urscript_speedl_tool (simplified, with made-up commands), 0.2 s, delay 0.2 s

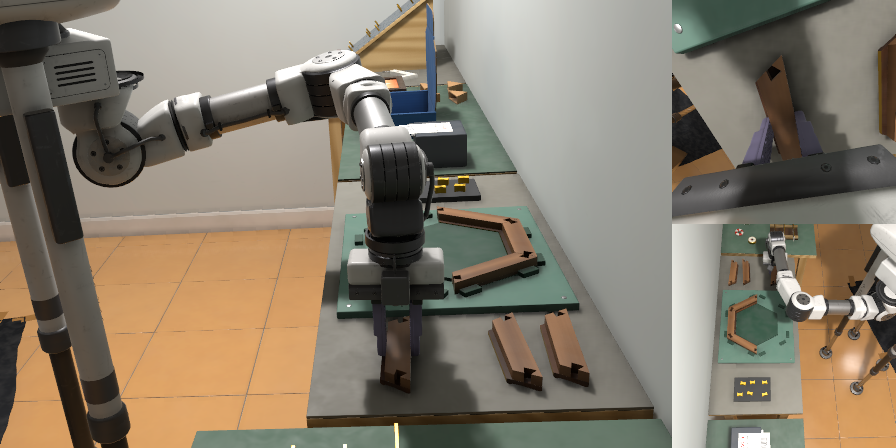R 45 486 790, -1 100 0, 99 1 -10, 29. Camera 1327, -3 38 93, 100 7 0

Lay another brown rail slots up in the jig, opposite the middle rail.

speedl(in_tool([0.009, -0.002, -0.073, 0.01, 0.00, -0.22]), a=5)
rq_move(213)
